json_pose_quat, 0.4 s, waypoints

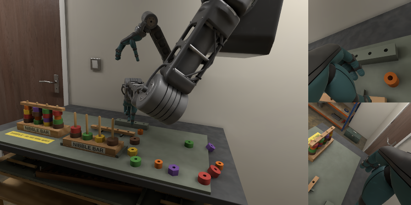R 483 -147 403, 0 0 -100, 100 0 0, 96, tips 15 -12 123, 21 106 124, 4 106 125, -13 107 122. L 410 -64 92, -1 0 -100, -50 87 1, 39, tips 15 -20 124, 24 -74 125, 6 -74 125, -10 -40 66. Base. Camera 94 735 400, 24 -94 -23, -96 -26 7
{"right": {"position": [0.483, -0.147, 0.403], "rotation": [0.000, -0.707, -0.707, 0.000], "gripper": 0.096, "thumb": [0.015, -0.012, 0.123], "index": [0.021, 0.106, 0.124], "middle": [0.004, 0.106, 0.125], "ring": [-0.013, 0.107, 0.122]}, "left": {"position": [0.410, -0.064, 0.092], "rotation": [0.002, 0.259, -0.966, -0.003], "gripper": 0.039, "thumb": [0.015, -0.020, 0.124], "index": [0.024, -0.074, 0.125], "middle": [0.006, -0.074, 0.125], "ring": [-0.010, -0.040, 0.066]}, "base": [0.000, 0.000, 0.000]}

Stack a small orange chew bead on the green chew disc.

{"left": {"position": [0.377, -0.096, 0.065], "rotation": [0.002, 0.259, -0.966, -0.002], "index": [0.023, -0.073, 0.125]}}
